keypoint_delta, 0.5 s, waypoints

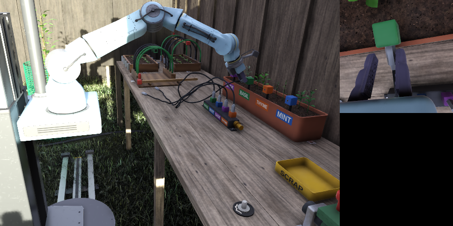R 344 303 1182, 54 82 19, 31 2 -95, 28. Base. Camera 448, 1 37 93, 100 -3 0

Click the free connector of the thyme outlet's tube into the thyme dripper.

R485478495502500495499500504 B500500500
